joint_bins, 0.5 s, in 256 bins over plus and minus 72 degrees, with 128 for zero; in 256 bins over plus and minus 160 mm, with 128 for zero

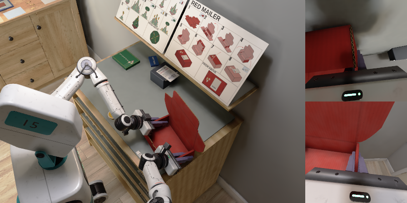R joints 115 23 -129 114 -144 62 -66, 596 -97 38, 83 4 -55, 4 -100 0, 9. L joints 110 30 -123 118 -145 71 -69, 584 128 39, 83 4 -55, -4 100 0, 9. Torso joints 209. Base. Camera 188 -565 1190, 27 57 -78, 90 -44 -1

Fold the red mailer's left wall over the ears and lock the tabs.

132 131 129 137 130 132 129 48 132 130 130 131 132 129 126 102 128 128 128 128
